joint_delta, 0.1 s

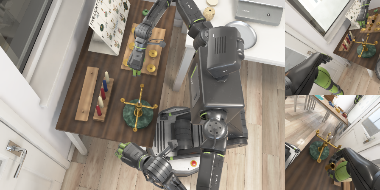R joints 100 68 -101 130 100 -51 -14, 349 -154 211, 0 -1 -100, 29 96 -1, 17, tips 15 31 124, 24 63 125, 6 63 125, -10 42 56, -22 42 51. L joints 73 79 -29 115 108 -94 0, 361 323 400, 0 0 -100, -77 64 0, 96, tips 15 12 123, 21 -106 124, 4 -106 125, -13 -107 122, -28 -104 102. Torso joints 405. Base. Camera 382 533 1448, -4 -41 -91, -100 -1 5

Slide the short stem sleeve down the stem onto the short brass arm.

R508403528494492501565485t500514496i499493498m500493498r500499501l500500500 L498501500500501502499500 B500500500
